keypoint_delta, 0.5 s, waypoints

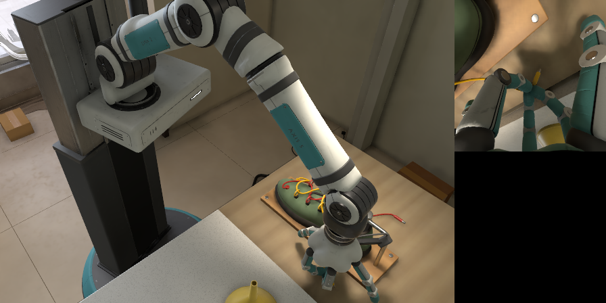R 216 785 443, 0 100 0, -78 0 -63, 0, tips 0 -9 136, 101 -33 138, 5 5 136, -6 4 136, -102 -33 138. Base. Camera 825, 0 69 73, 100 0 0

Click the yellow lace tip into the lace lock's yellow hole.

R507373620482498517481497518t500505496i501500500m496497497r505497497l499500500 B500500500
